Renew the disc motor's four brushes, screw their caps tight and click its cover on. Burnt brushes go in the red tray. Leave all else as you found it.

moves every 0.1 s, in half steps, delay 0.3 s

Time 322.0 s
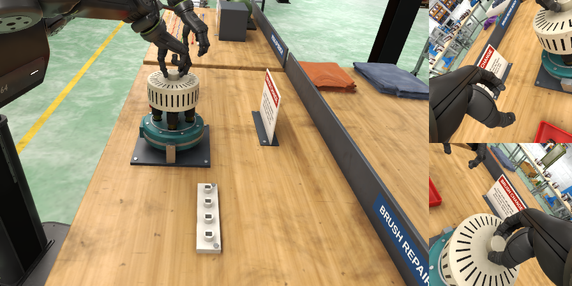C534 R477586449499600500591501542024t512520604i520556605m505558605r492536547l481535543e422529372 L487588502500600500416500554041t513487604i520434605m505434605r491466555l482467549e410554561

R496554498
R496568498
R496566498e515526506
R496554498e512520507
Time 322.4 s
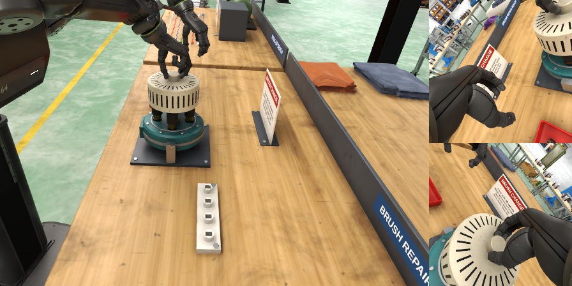C534 R477588450499600500591500542024t512520604i520556605m505558605r492536547l481535543e422530372 L487588503500600500416500554041t513487604i520434605m505434605r491466555l482467549e410554561

R496538498
R496528498
R497524497
R497522497
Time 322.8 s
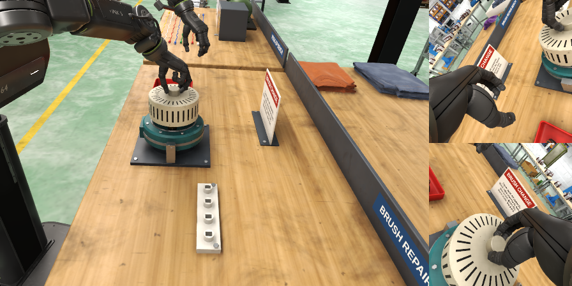C534 R477599450499600501591501542024t512520604i520556605m505558605r492536547l481535543e425535373 L488588503500600500416500554041t513487604i520434605m505434605r491466555l482467549e410554561

R496524498
R498528499 L498500499500498500500
R498528499 L501500498
hold
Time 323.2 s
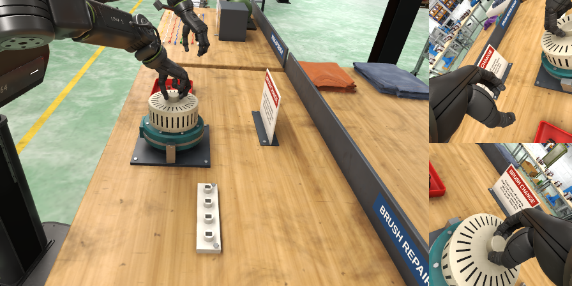C534 R477603450499600501591500542024t512520604i520556605m505558604r492536547l481535543e426536373 L487588502500600500416500554041t513487604i520434605m505434605r491466555l482467549e410554561

hold
hold
hold
R498514499
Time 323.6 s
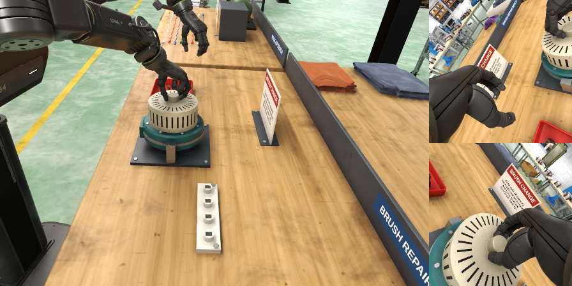C534 R476604450500600501591500542024t512520604i520555605m505558603r492536547l481535543e426537373 L487588502500600500416500554041t513487604i520434605m505434605r491466555l482467549e410554561

R498504499
R498496499
R498488499
hold
R496490498
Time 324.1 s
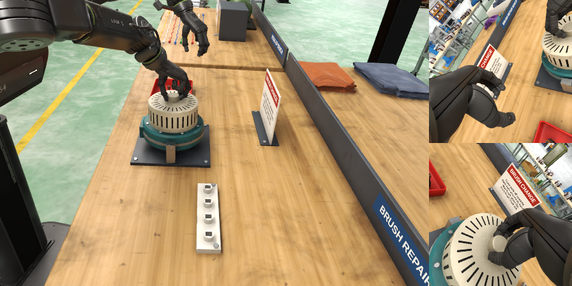C534 R477604450499600501591500542024t512520604i520555605m505557603r492536547l481535543e426537374 L487588502500600500416500554041t513487604i520434605m505434605r491466555l482467549e410554561

hold
hold
R496498498
hold
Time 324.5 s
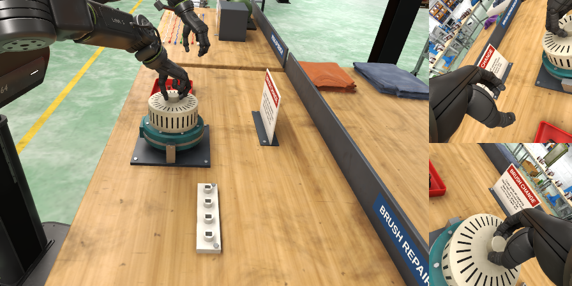C534 R477603450499600501591501542024t512519604i520555605m505557604r492536547l481535543e426537373 L488588502500600500416500554041t513487604i520434605m505434605r491466555l482467549e410554561

hold
R496496498
R496498498
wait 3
Rt502525492i498489497m500490497
R498494499t501513497i499494498m500495498
R498492499500498500500t500499500i500500499m500499500
Ri500501500m500501500
R496490498t500499500i500502500m500502500
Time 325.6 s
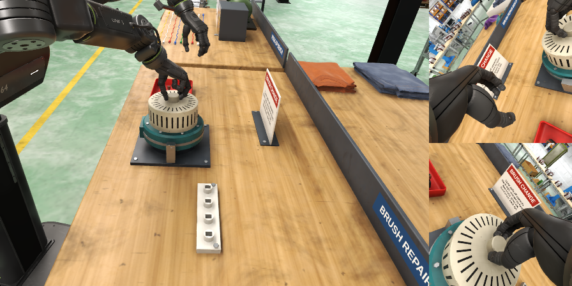C534 R477603450499600501591501542024t512520604i520555605m505558604r492536547l481535543e426537373 L487588502500600500416500554041t513487604i520434605m505434605r491466555l482467549e410554561

R497474497t500499500i500502501m500502500
R498452495t500498500i500503500m500503500
R503420482t500492499i500509500m500509500r500500501l500500502
R507402464t501493500i500510500r500498505l501498504
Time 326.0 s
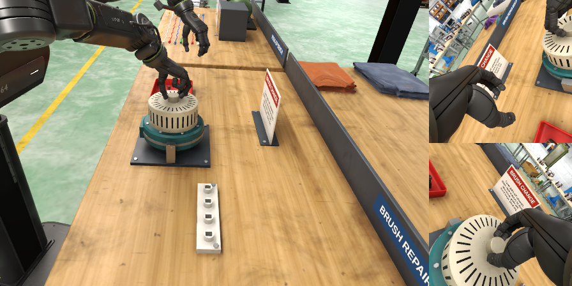C534 R477602450499600501591501543029t512517605i520557605m505560604r492536547l481535543e426537373 L487588503500600500416500554041t513487604i520434605m505434605r491466555l482467549e410554561

R516408426r500499504l501497504e468472447
R524432391r500498504l500498504
R531460363m500500501r500498503l500500503
R537482349r500499503
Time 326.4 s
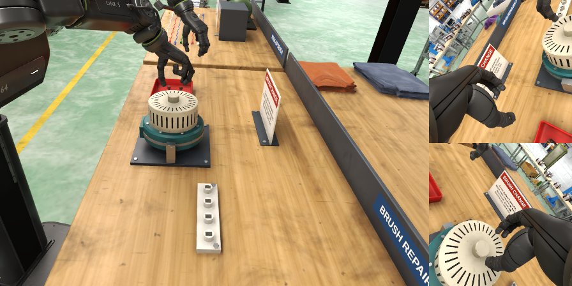C534 R478590447499600501591501542044t512510604i520566605m505568605r492535550l482534545e423533370 L487588503500600500416500554041t513487604i520434605m505434605r491466555l482467549e410554561

R540494343498502499500t500501500e465532412
R538500342l500500501e464532420
R534504356r500500501e468532432
R528510375e475534446
